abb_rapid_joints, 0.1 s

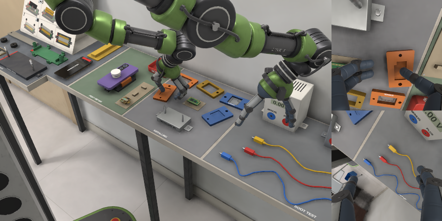R joints 4 45 24 11 -115 17, 580 -238 133, -14 1 -99, 93 -34 -14, 126, tips 0 -75 146, 12 74 147, -12 74 147. L joints -18 15 55 -27 -99 -41, 472 146 14, 0 0 -100, -47 88 0, 50, tips 0 34 131, 12 -33 132, -12 -33 132. Torso joints 825. Base. Camera 52 -788 807, 30 70 -65, 89 -44 -7
T_ROB_R: MoveAbsJ [4.1,44.9,23.8,11.2,-115.2,17.2], vmax, fine, tool0;
T_ROB_R: g_MoveTo 126.1;
T_ROB_R: Set_thumb [0.0,-74.9,145.6];
T_ROB_R: Set_index [11.5,73.7,146.7];
T_ROB_R: Set_middle [-11.5,73.7,146.7];
T_ROB_L: MoveAbsJ [-17.9,15.2,54.5,-26.8,-99.3,-41.0], vmax, fine, tool0;
T_ROB_L: g_MoveTo 50.1;
T_ROB_L: Set_thumb [0.0,34.4,130.9];
T_ROB_L: Set_index [11.5,-32.8,132.0];
T_ROB_L: Set_middle [-11.5,-32.8,132.0];
Set_torso [825.1];
Set_base [0.0,0.0,0.0];

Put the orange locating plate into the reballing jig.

T_ROB_R: MoveAbsJ [4.1,44.8,23.8,11.2,-115.2,17.2], vmax, fine, tool0;
T_ROB_R: Set_index [11.5,73.6,146.8];
T_ROB_L: MoveAbsJ [-15.5,12.7,62.5,-25.9,-105.5,-40.8], vmax, fine, tool0;
T_ROB_L: g_MoveTo 50.4;
T_ROB_L: Set_thumb [0.0,34.6,131.1];
T_ROB_L: Set_index [11.5,-32.9,132.5];
T_ROB_L: Set_middle [-11.5,-32.9,132.5];
Set_base [0.0,-0.1,0.0];
